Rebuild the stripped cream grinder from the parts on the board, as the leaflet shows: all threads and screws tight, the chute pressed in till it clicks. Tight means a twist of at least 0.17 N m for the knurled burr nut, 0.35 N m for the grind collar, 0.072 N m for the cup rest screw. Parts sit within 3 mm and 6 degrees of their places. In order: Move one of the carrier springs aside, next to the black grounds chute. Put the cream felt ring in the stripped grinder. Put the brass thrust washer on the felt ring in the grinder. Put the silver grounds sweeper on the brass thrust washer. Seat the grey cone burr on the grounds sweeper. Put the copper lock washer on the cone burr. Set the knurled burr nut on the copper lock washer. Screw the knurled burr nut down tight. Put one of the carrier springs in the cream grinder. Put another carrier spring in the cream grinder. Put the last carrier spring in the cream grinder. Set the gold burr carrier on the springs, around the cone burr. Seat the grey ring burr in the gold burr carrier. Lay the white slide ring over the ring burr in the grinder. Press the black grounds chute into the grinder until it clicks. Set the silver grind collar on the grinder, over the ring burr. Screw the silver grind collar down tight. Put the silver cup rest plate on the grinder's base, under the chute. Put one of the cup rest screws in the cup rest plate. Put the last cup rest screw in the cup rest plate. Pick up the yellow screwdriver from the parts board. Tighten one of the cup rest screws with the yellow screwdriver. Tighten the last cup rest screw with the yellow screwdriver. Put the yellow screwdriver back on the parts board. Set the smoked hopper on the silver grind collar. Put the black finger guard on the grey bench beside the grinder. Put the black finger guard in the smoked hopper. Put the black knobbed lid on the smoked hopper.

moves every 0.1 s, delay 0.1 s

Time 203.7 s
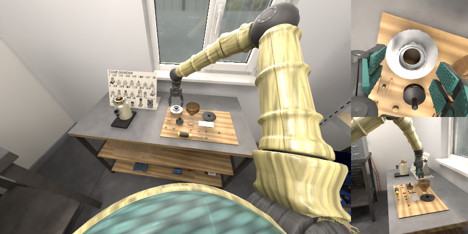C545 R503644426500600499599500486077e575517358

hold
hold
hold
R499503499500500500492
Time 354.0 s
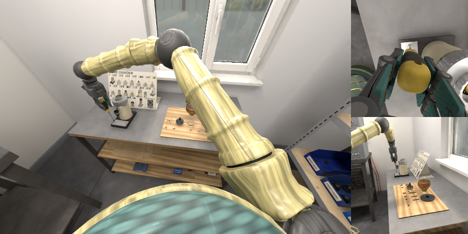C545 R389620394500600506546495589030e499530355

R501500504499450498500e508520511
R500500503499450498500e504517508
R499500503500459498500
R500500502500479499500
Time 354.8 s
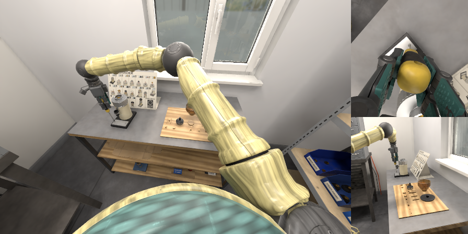C545 R389620396499600503463497593030e503540360

R502508501499503502500
R502506499500519502500e505499502
R502504496501536502500e502491498
R500504496501544502500e497487495
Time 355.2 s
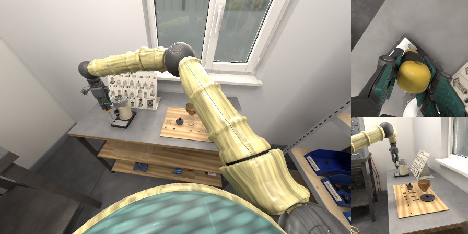C545 R389622396496600503481496598030e504540361

R499503495501546501500e494485492
R498503495501546501500e491484490
R498503495501546501500e489485489
R497503496500546502500e488487489
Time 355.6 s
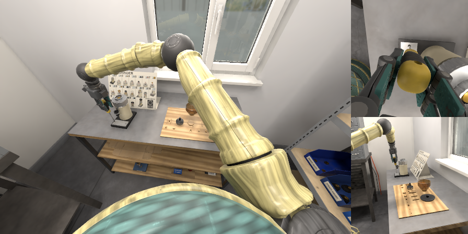C545 R389622394497600507547495588030e503534358

R497503497500545502500e486487488
R496503497500541501500
R496503497500536501500e487493490
R496503498500534501500e488495491
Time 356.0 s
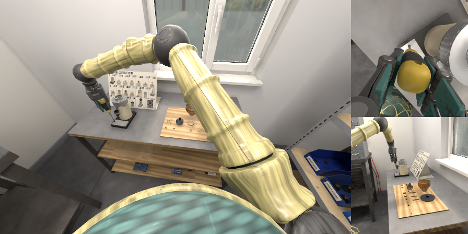C545 R388622393500600509590496542030e498528353

R497503499500532501500e489496492
R498503499500520501500
hold
hold
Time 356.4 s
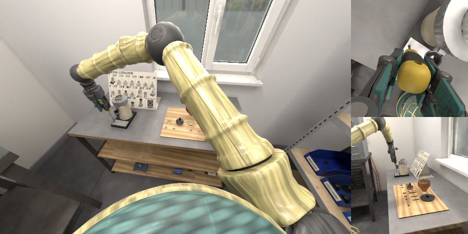C545 R387623392503599510600496508030e493525350

hold
R500500500
R500498499
R500495499
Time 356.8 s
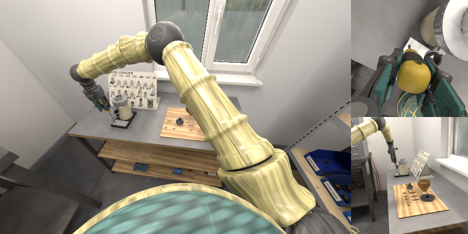C545 R387622392503599510600497508030e493525349

R500492498
R500488494499496500500
R502485488499492501500
R510490478499490501500e518486502
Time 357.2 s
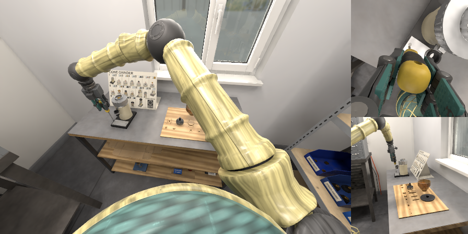C545 R387619390502600509599497514030e495523349

R520493471499489500500e527480502
R535493472499489500500e538475504
R547492479499489500500e547476506
R553493485498489500500e553480508
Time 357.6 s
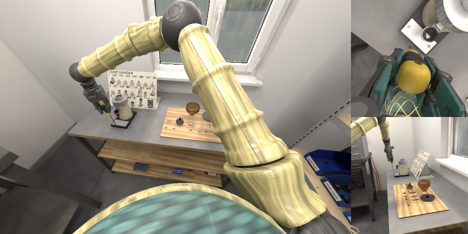C545 R398616380500600509596498528030e505515350

R554495488498490500500e554483507
R554496491498490500500e553486506
R555498492499489500500e554490505
R555499494499489500500e554493504
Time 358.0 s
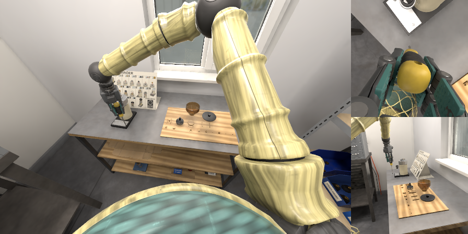C545 R424614374497600507590500544030e534505353

R555499495499490499500e554496503
R555500495499490499500e554497501
R555500495499489499500e554498499
R555500495499489499500e554500497
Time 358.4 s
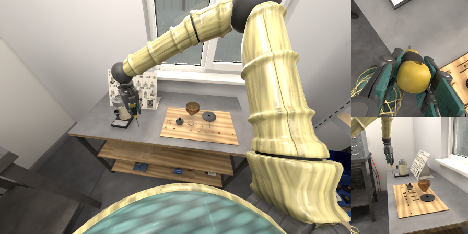C545 R445614372496600506583500556030e552504353

R555500495500490499500e554502495
R555500495500490499500e556503492
R555500495500490499500e555505490
R555501494500489499500e556507489
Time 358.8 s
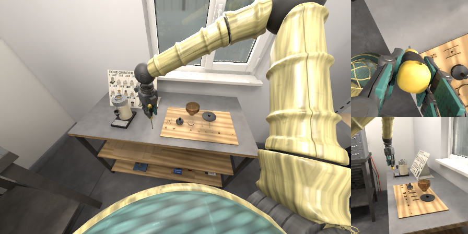C545 R469614369495600505573500569030e576504350

R553500495500489499500e554508487
R550500496499490496500e544507487
R546500496498490493500e533506488
R543499496498489491500e527504489
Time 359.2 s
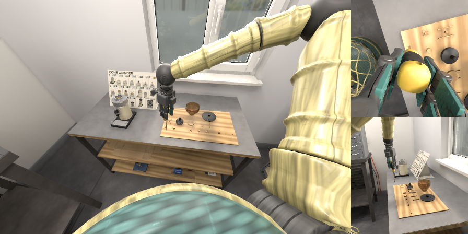C545 R491614367497600504561499579030e599508345

R543500496498489491500e525504489
R543501497498490491500e525504488
R543501497498490492500e523506488
R543501497497490492500e525506487
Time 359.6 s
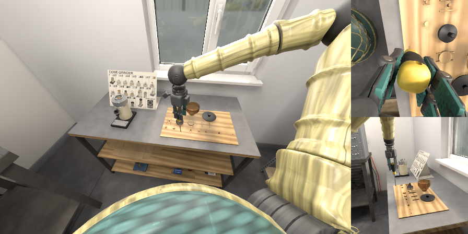C545 R510614365508600502547495588030e611510339

R543501497497490491500e523506488
R544502496496490491500e523507487
R542503496496490491500e522507488
R538507497496490492500
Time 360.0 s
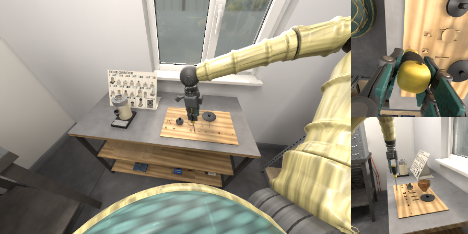C545 R528615364519598498532495595030e623513333

R534513498496490492506
R525520499495490491500
R516523499495491492500e494506510
R509520499497494495500e495507509
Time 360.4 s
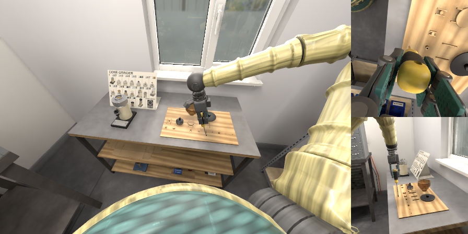C545 R541621363531595496517499599031e628516331

R507514499e501507504
R505507499
hold
hold
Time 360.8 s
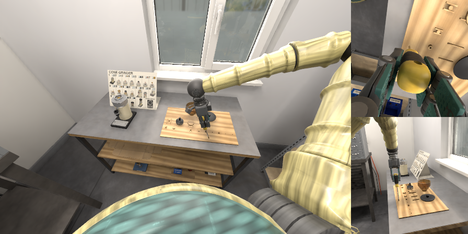C545 R544627362533594495514500599031e628519334

hold
R495502500
R491505501500500502500
R485508502501500504500
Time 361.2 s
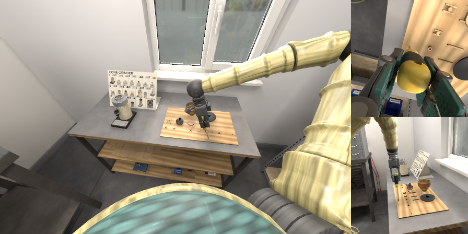C545 R543628362533594495514500599031e627519334

R481510502501500505500
R477514502501500506500e491508512
R475518503501500507500
R476522504501500508500
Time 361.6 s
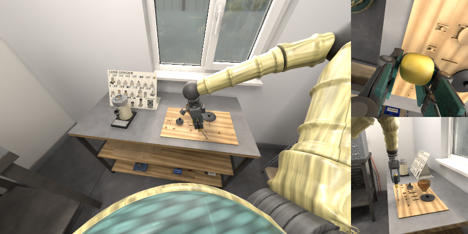C545 R534633363527596497514500599031e623520339

R477523503501500509500
R479525503501500509500e496517512
R481527502501500508500e498520512
R485529502501500508500
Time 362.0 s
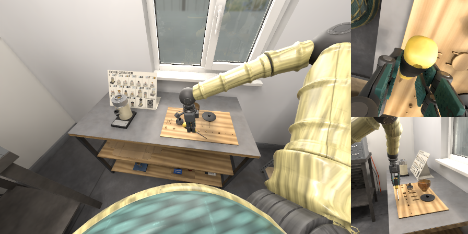C545 R525643365516599498514500599031e618525345

R487529502502500508500
R490527501502500508500
R493525501501500507500e505519505
R496520501501500505500e505518504
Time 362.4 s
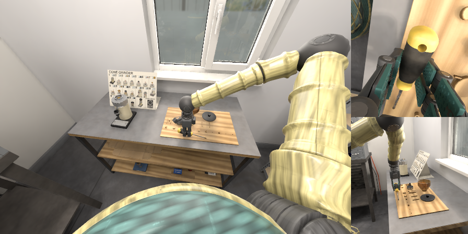C545 R519657366505600499513500599031e617535350

R498516501501500504500
R499510500500500504500
R500505500
R500502500
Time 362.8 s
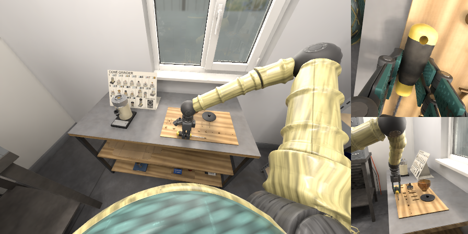C545 R519661366500600500513500599031e618538350

hold
hold
hold
R499500499501500501513
hold
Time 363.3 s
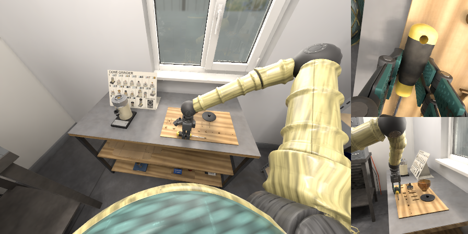C545 R518662366500600500514500599031e619539350

R500499500500500500500
hold
R500496500
R500490499
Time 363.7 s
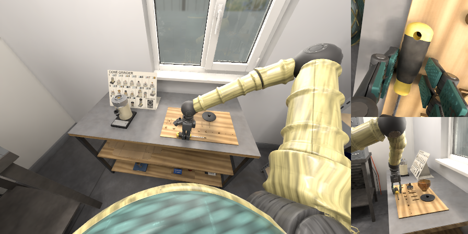C545 R518662366500600500513500599044e619539350

R500478501500501500500
R501465504500504500503e510486487
R504459514500515500517e513485485
R508461528500531500500e511486486
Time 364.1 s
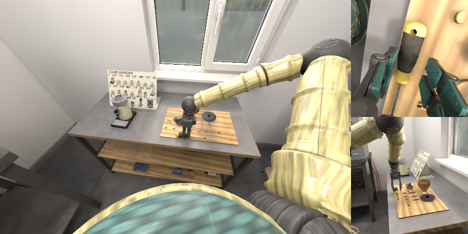C545 R519652367500600500516500599047e622534347

R511466541499541500517e507487489
R513473546499544500500e503490493
R514479549500545500519e499492497
R515486551500547500500e494494501
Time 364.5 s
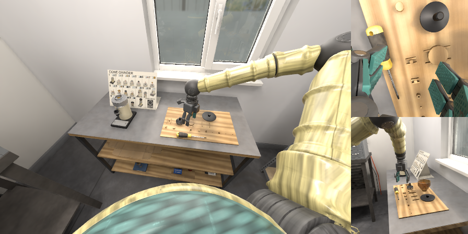C545 R523638382500600500566500576075e625529342

R515493553500548500521e490495505
R515500553500548500500e487497508
R514506550500541500511e485501511
R513511544501527500500e486506512
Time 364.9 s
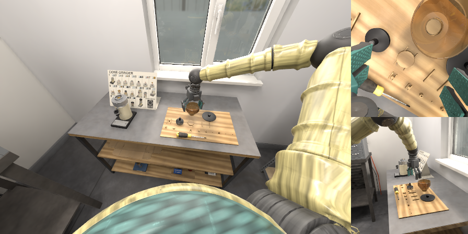C545 R531635408499600499600501505110e620528345

R510513534501514499500e489508511
R506513521
R502509510501500500500
R500504503
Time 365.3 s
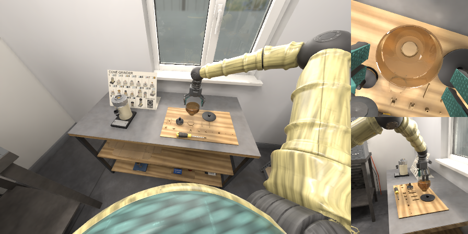C545 R535639420500600499599500485112e617531348

hold
hold
R498504500
R498509500
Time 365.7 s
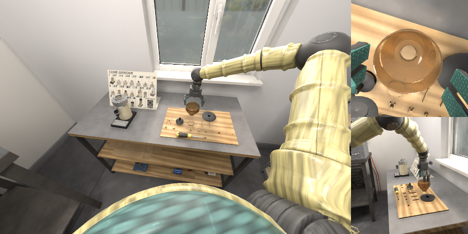C545 R535641421500600500599500486112e616531349

R498513500
R499514500
R499513500
R499512500
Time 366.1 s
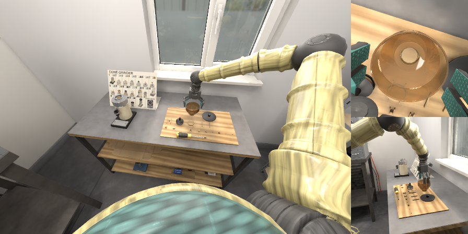C545 R534646421500600500599500486112e615533351

R500508500
R500505500e501504501
Re502503500
hold
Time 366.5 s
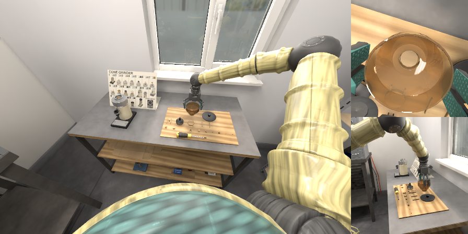C545 R535649422500600500599500486112e614534351

hold
R499499499500500500490
hold
hold
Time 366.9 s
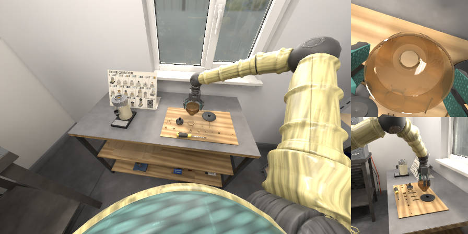C545 R534650422500600500599500486107e614535351

hold
R500498500
R500495500
R499490500
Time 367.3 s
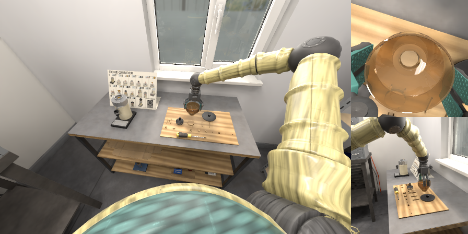C545 R535649422500600500599500486106e615534351

R499485499
R499484499
R500486500e503497497
R500492500
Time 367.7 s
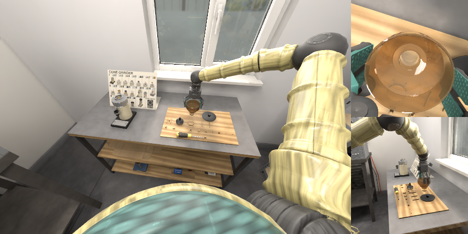C545 R534643422500600500599500486106e615532350

hold
hold
R497493499
R493485499
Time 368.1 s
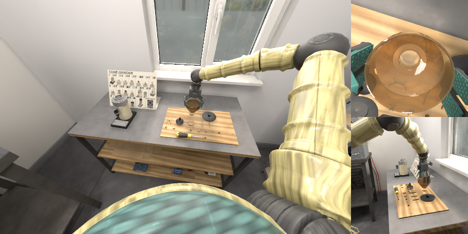C545 R534642421500600500599500486106e616532349

R485473499
R476465498e488485500
R464464497e480484503
R456469497e472484507
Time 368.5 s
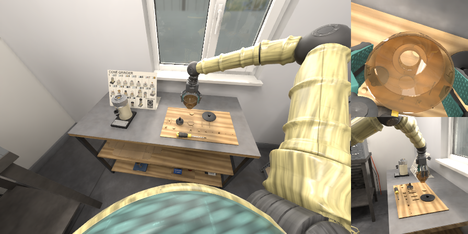C545 R527630421500600500599500486106e613527349

R450473498500501500500e466485510
R448477497e463486510
R448479496e462488509
R448479496e462490509
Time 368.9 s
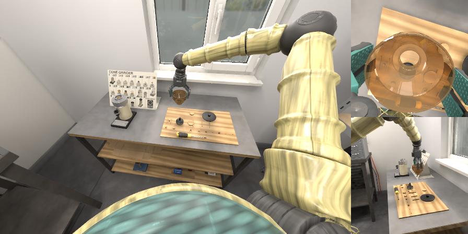C545 R505619420500600500599500485106e598520353

R448479497500501500500e461490508
R448480497e460491507
R448480497e459491505
R449479496e459492504
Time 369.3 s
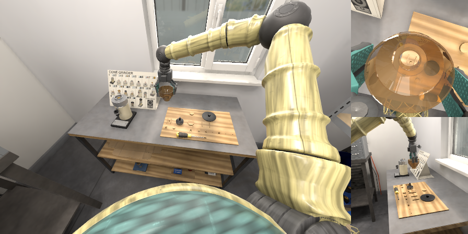C545 R480609419501600500599499484106e576514357

R448479496e459494503
R448480497e458496503
R447481497500501500500e456497502
R447483497e455499501
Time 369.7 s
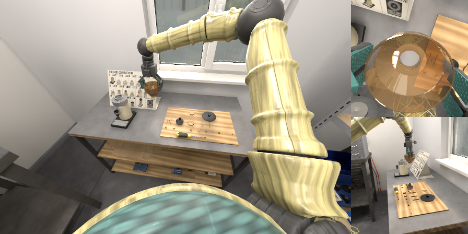C545 R460601418501600500599499484106e562513358

R445485496e453501500
R445488497e453504499
R445492497501501501500e451506498
R445495497e451508497
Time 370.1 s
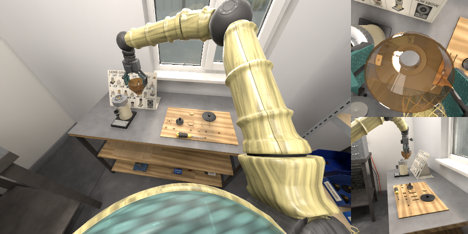C545 R436596417501600500599499483106e541513358

R445496496e449511496
R445499496e448515495
R450504497e451517494
R457508498501501500500e458518494
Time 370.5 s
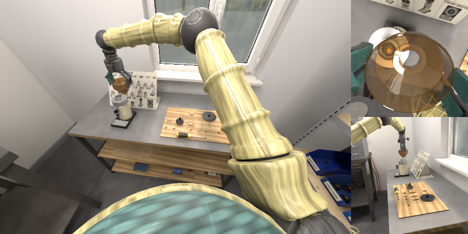C545 R410595415501600500598499482106e514521356

R473511499e473514497
R488512500
R498507500
R501502500
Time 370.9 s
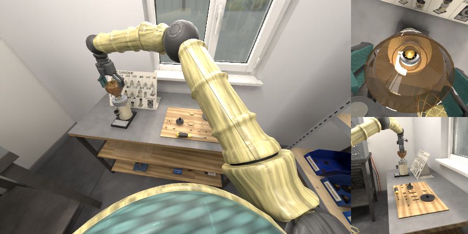C545 R402599415501600500598499482106e506525355

hold
hold
R500503501
R500506501500500501500
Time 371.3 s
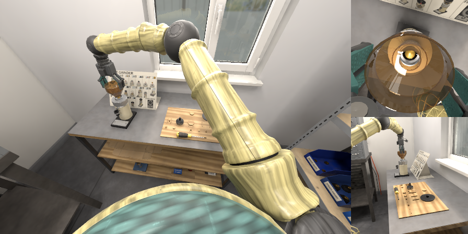C545 R402600415500600501598500482106e506525355

R500508501
R501508500
R501508500
R500509500
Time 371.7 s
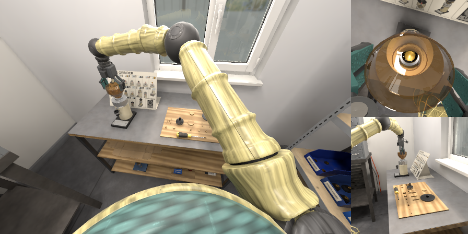C545 R402604416500600501598500482106e506527356

R499506500
hold
hold
hold
R500499500500500500510
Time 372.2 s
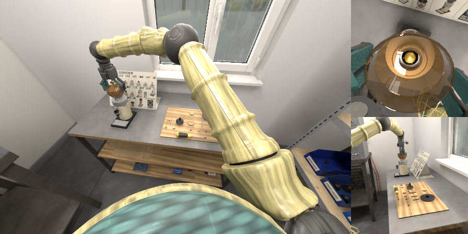C545 R402605416500600501598500482106e506527356

hold
hold
hold
R500497500
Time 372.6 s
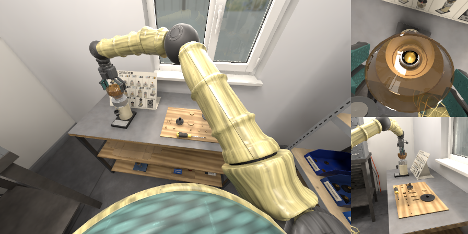C545 R402605416500600501598500482112e506527356

R500491500
R502479499
R505466498e506486496
R517470497500500500492e519483499
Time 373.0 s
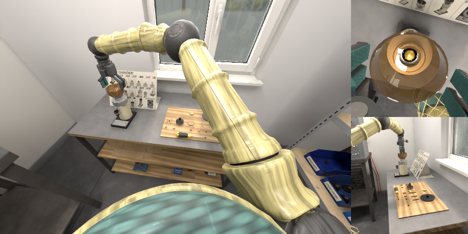C545 R403599415500600501598500482112e506525355

R534490495e537481504
R547509495499499500488e548484508
R550518495e550488508
R549523494500499500493e549492507
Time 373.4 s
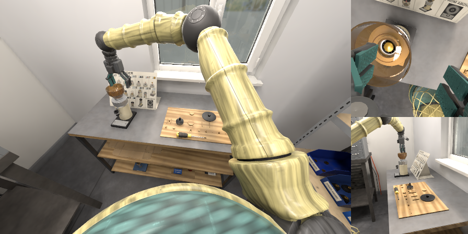C545 R421598413499600501598501482097e525516357

R548524493e547495506
R549525493499500499493e544498505
R551527493e543499504
R549525494499499499494e542500502
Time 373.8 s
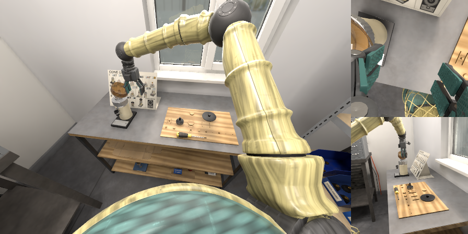C545 R439607411500600501598501483083e541514359

R548523494e541501501
R548523494499499500493e541502500
R548524494e541502499
R548524494500499499493e539504498
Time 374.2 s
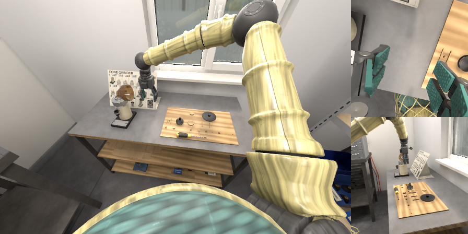C545 R461617408499600500599501484069e560514359

R548524493e539505497
R548524493500500500494e539506496
R549523494499500500500e539506495
R549524494499499499493e538508494
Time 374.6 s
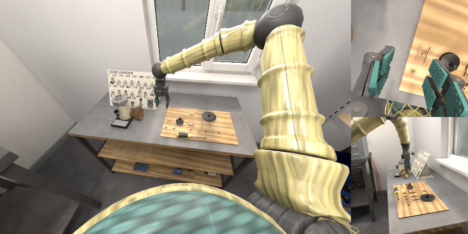C545 R482628405499600501599501485056e577516358

R547525494e537509494
R544525494e533510494
R540522495e530510494
R532519496
